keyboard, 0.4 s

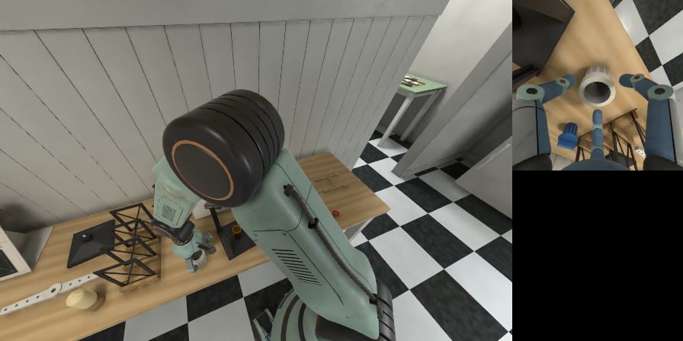R -219 653 221, -1 100 0, -76 -1 -66, 73, tips 0 -45 146, 39 22 147, -39 22 146. Base. Camera 724, 0 71 70, 100 0 0

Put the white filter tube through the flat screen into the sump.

> f5
